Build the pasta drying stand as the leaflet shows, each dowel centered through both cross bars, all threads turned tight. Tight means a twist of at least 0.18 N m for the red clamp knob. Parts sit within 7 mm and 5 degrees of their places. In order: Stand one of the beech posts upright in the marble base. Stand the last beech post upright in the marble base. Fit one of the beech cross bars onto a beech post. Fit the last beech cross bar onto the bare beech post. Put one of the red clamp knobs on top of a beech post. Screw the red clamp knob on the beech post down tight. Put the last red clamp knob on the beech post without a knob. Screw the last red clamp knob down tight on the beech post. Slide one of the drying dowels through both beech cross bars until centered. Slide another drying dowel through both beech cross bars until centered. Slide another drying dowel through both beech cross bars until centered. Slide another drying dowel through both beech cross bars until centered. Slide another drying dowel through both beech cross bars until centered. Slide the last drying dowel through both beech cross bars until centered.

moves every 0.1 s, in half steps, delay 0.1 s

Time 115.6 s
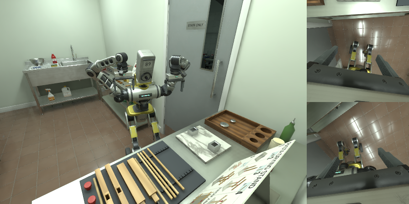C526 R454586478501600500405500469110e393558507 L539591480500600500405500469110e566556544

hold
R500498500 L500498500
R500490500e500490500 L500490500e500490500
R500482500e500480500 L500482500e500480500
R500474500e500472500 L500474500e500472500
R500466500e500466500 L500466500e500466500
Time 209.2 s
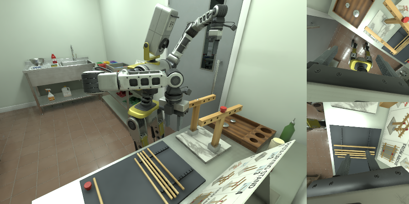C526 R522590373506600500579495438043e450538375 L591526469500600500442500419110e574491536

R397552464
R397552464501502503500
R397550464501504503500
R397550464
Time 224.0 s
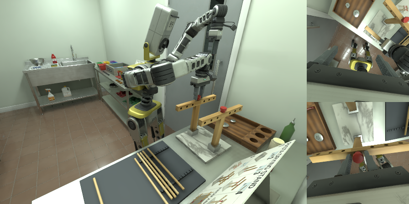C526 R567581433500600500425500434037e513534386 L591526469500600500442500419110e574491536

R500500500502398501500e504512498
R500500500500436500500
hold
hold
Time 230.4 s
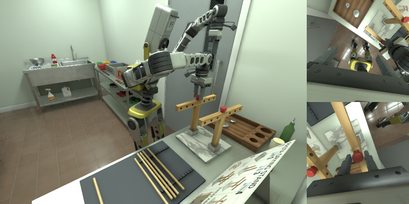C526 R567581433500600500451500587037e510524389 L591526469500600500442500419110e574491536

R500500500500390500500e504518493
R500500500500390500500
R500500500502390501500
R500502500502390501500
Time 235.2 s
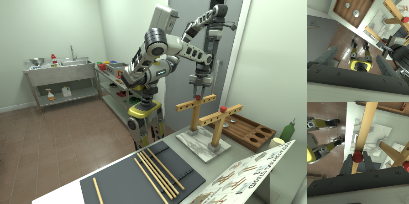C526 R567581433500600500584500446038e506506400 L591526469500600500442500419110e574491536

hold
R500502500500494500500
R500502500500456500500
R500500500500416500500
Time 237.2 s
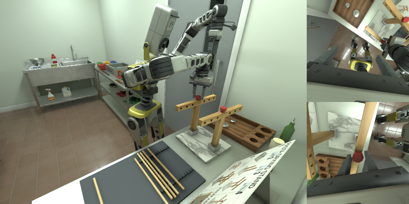C526 R567581433500600500412500547037e511528387 L591526469500600500442500419110e574491536

R500502500500394500500
R500500500502396501500e504516498
R500500500502396501500
R500500500500402500500
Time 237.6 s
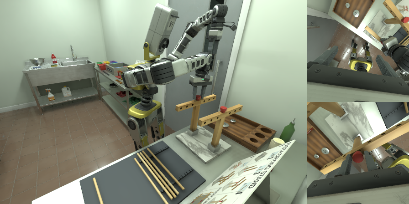C526 R567581433500600500405500469037e513532386 L591526469500600500442500419110e574491536

R500500500500440500500
R500500500500480500500
hold
R500500500500500500463
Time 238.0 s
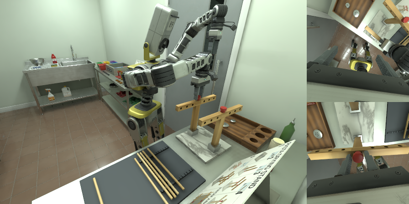C526 R567581433500600500423500437037e513535386 L591526469500600500442500419110e574491536

hold
hold
hold
R500500500500508500500
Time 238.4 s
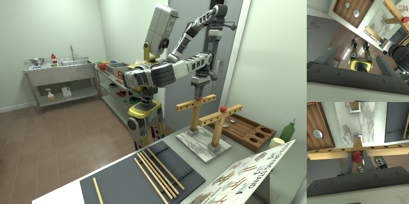C526 R567581433500600500423500437028e513535386 L591526469500600500442500419110e574491536

R500500500500544500500
R500500500500584500500e495480504
R500500500500602500500
R500500500500604500500
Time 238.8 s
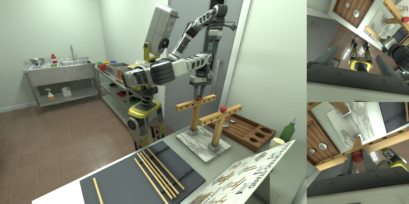C526 R567581433500600500403500475028e513533386 L591526469500600500442500419110e574491536

R500500500500604500500
R499500502500606500500
R499500502500606500500e496478507
R500500500500604500500
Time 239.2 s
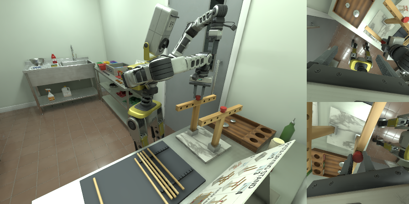C526 R567581433500600500414500552028e512529387 L591526469500600500442500419110e574491536

R500500500500604500500
R500500500499606502500e495474511
R502500501499606502500
R502500501500604500500
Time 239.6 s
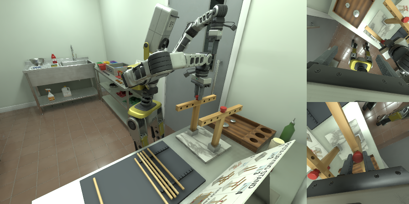C526 R567581433500600500478500597028e510524388 L591526469500600500442500419110e574491536

R500500500500604500500
R500500500500606500500
R500500500498606499500e493470515
R500500500500604500500
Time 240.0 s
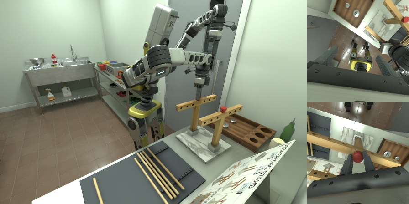C526 R567581433500600500554500584028e509519391 L591526469500600500442500419110e574491536

R500500500500604500500
R500500500500606500500
R500500500499606502500e495470523
R500500500499604502500
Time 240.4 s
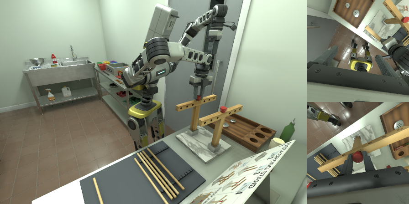C526 R567581433500600500598500520028e508513394 L591526469500600500442500419110e574491536

R500500500499604502500
R498500499500598500500
R498500499500560500500
R499500502499520502500
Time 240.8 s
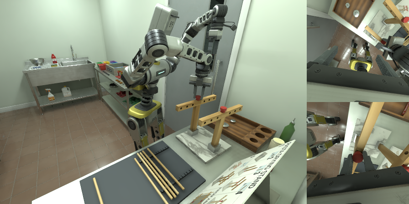C526 R567581433500600500589500454028e506507399 L591526469500600500442500419110e574491536

hold
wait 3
R498500499
hold
hold
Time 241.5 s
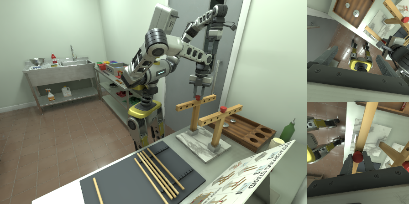C526 R567581433500600500584499446028e506506400 L591526469500600500442500419110e574491536

R498502499500500500510
R498502499500500500509
R500500500499494502500
R502498501501454503500
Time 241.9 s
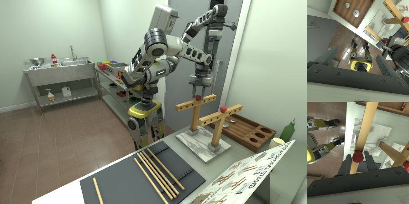C526 R567581433500600500585499447037e506506399 L591526469500600500442500419110e574491536

R502500501502412501500
R500500500501394498500
R498500499500390500500
R500500500500390500500e506524483
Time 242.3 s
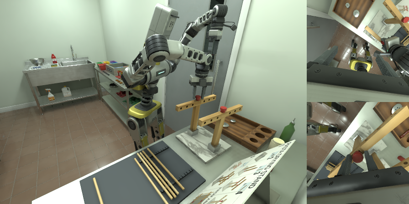C526 R567581433500600500600500498037e507511396 L591526469500600500442500419110e574491536

R502500501500390500500
R500500500500390500500
R500500500502390501500
R500500500502390501500
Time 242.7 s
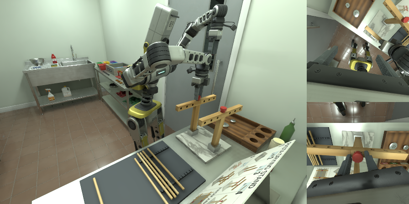C526 R567581433500600500568500573037e509517392 L591526469500600500442500419110e574491536

R500500500500390500500
R500500500500390500500e504520491
R500502500500390500500
R500500500500392500500
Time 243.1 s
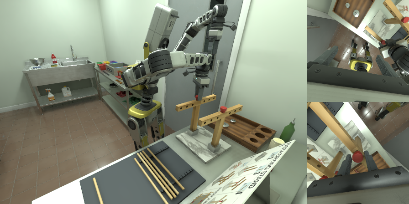C526 R567581433500600500491500600037e510523389 L591526469500600500442500419110e574491536

R500500500502392501500
R500500500502390501500e504520493
R500500500501390498500
R500500500500390500500
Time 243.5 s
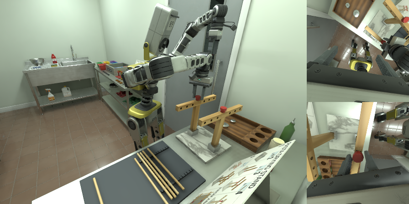C526 R567581433500600500414500552037e511528387 L591526469500600500442500419110e574491536

R500502500500398500500
R500500500500436500500
R500500500500478500500
hold
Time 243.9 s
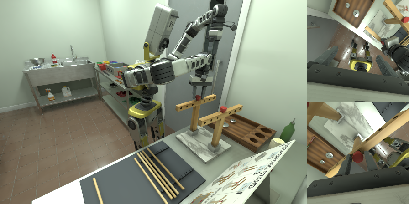C526 R567581433500600500400500496037e512532386 L591526469500600500442500419110e574491536

R500500500500500500463
hold
hold
hold
R500500500500508500500
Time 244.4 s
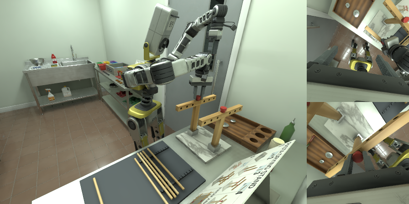C526 R567581433500600500400500494028e512532386 L591526469500600500442500419110e574491536

R500500500500548500500e498484506
R500500500500588500500
R500500500500606500500
R500500500500610500500
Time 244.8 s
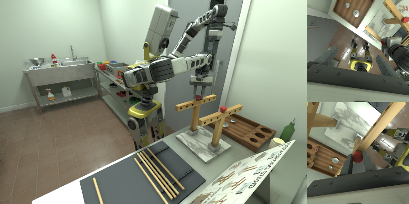C526 R567581433500600500404500529028e512530387 L591526469500600500442500419110e574491536

R500500500500610500500
R500500500500610500500e493472510
R500500500500610500500
R500500500500610500500
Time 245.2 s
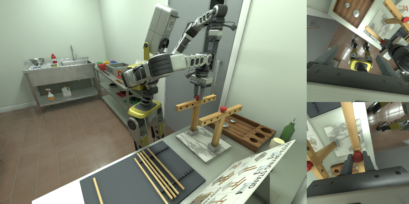C526 R567581433500600500457500590028e510525388 L591526469500600500442500419110e574491536

R500500500499610502500
R500500500499610502500
R500500500500610500500e493470515
R500500500500610500500
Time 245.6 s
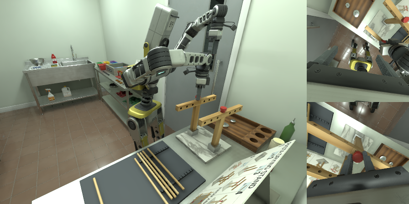C526 R567581433500600500528500596028e509520390 L591526469500600500442500419110e574491536

R500500500499610502500
R500500500499610502500
R500500500497610501500
R497500501497610501500
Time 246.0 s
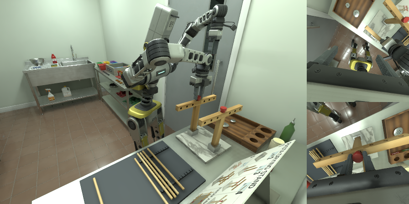C526 R567581433500600500594500533028e508514394 L591526469500600500442500419110e574491536

R498500499500610500500e493466526
R498500499500602500500
R500500500499564502500
hold
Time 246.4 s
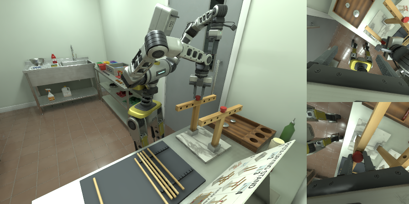C526 R567581433501600500589499454028e506507399 L591526469500600500442500419110e574491536

hold
hold
R498500499500500500510
R500500500500500500509
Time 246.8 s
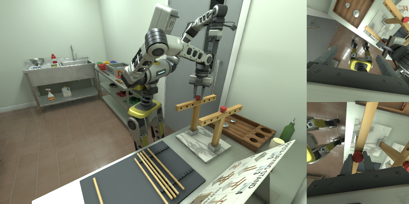C526 R567581433500600500584500446028e506506400 L591526469500600500442500419110e574491536

R500498500
hold
R500500500500474500500
R500500500500430500500
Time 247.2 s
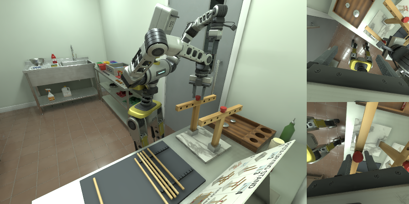C526 R567581433500600500586500448037e506506400 L591526469500600500442500419110e574491536

R500502500502402501500
R500500500500392500500
R500500500500390500500
R500500500500390500500
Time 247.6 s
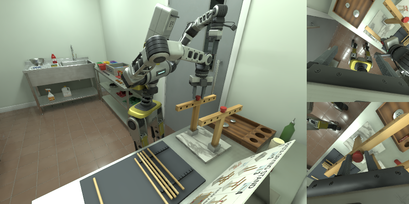C526 R567581433500600500598500519037e507512395 L591526469500600500442500419110e574491536

R501500498500390500500
R500500500500390500500
R500500500500390500500e505522489
R500500500500390500500
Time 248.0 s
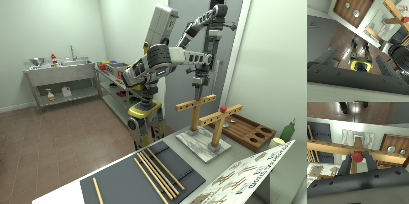C526 R567581433500600500551500586037e509519391 L591526469500600500442500419110e574491536

R500500500500390500500
R500500500502390501500
R500500500502390501500
R500500500500390500500e506518494
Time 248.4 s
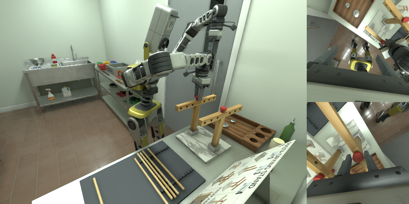C526 R567581433500600500470500596037e510524388 L591526469500600500442500419110e574491536

R500502500500390500500
R502500501500390500500
R500500500502392501500
R500500500502390501500e505518496
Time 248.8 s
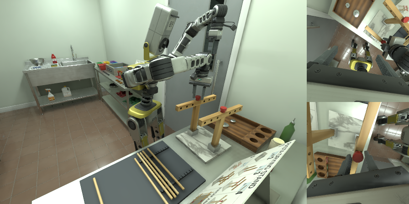C526 R567581433500600500414500551037e512529387 L591526469500600500442500419110e574491536

R500500500500414500500
R499500502500460500500
hold
R500500500500500500500
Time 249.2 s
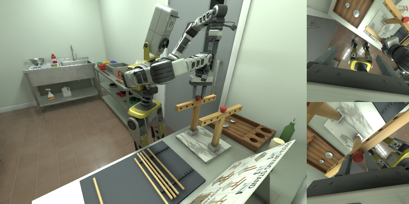C526 R567581433500600500400500494037e513532386 L591526469500600500442500419110e574491536

R500500500500500500463
hold
hold
hold
R500500500500522500500
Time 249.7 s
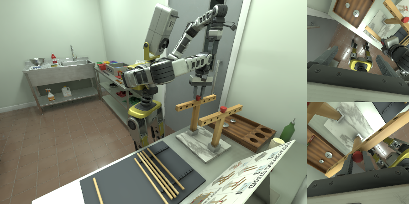C526 R567581433500600500400500494028e513532386 L591526469500600500442500419110e574491536

R500500500500562500500
R500500500500588500500
R500500500498594499500e494478506
R500500500498596499500
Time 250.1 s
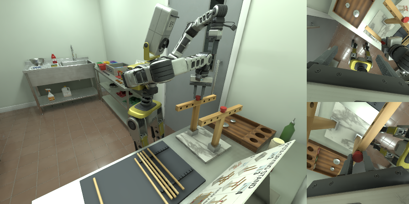C526 R567581433500600501406500533028e512530386 L591526469500600500442500419110e574491536

R500500500500596500500
R501500498500596500500
R500500500498596499500e495476508
R500500500498596499500
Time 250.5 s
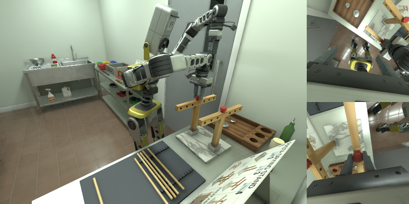C526 R567581433500600501452499587028e511526388 L591526469500600500442500419110e574491536

R500500500498596499500
R501500498499596502500
R501500498499594502500e496474514
R500500500497594501500
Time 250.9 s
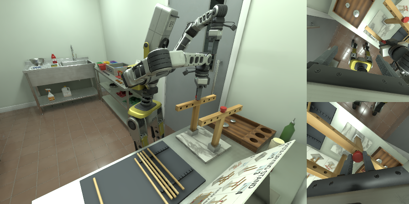C526 R567581433500600501522499597028e510522389 L591526469500600500442500419110e574491536

R498500499497596501500
R498500499497576501500
R500500500500538500500
R500500500500512500500
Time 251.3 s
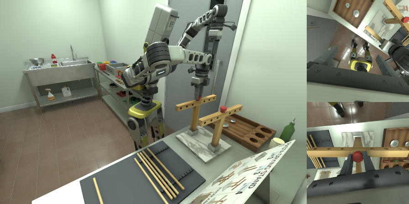C526 R567581433500600500577500564028e508517392 L591526469500600500442500419110e574491536

hold
hold
R500500500500504500512
hold
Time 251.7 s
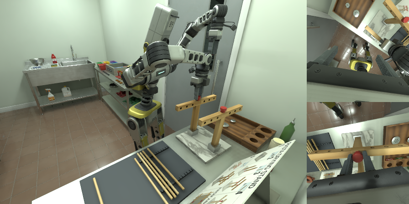C526 R567581433500600500579500561028e508517392 L591526469500600500442500419110e574491536

hold
hold
R500486500
R500462500
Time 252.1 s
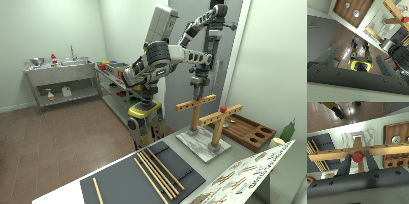C526 R567581433500600500580500560040e508516392 L591526469500600500442500419110e574491536

R490446501
R475442503
R455444504
R434450507
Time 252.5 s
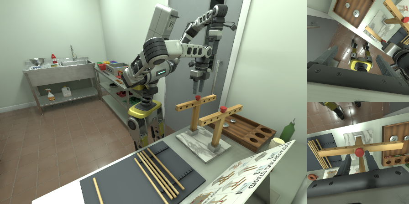C526 R565571433501600500580500560040e505513393 L591526469500600500442500419110e574491536

R431458508
R448470507
R469484504
hold
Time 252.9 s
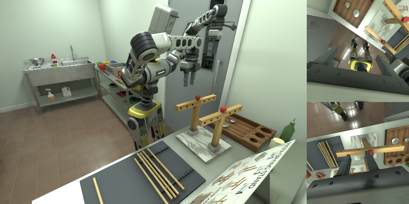C526 R551561435501600500580499560040e494509390 L590526469500600500442500419110e574491536

R498498499
hold
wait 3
R502500501
hold
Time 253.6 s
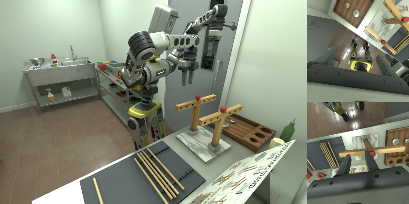C526 R550561435500600500580500560040e493509390 L591526469500600500442500419110e574491536

R502500501
hold
hold
hold
B495500502
